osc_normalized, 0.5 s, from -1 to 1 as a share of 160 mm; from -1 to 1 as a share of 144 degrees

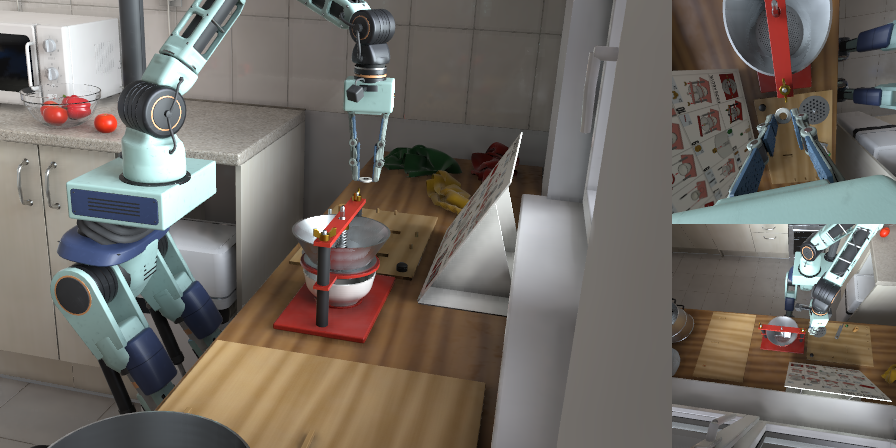R 482 33 230, 1 -1 -100, -99 -14 -1, 27. Base. Camera 794 -1444 663, -23 91 -34, 97 26 3

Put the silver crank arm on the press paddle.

[-0.024, -0.725, 0.187, -0.002, 0.002, 0.314, 0.70, 0.000, 0.000, 0.000]
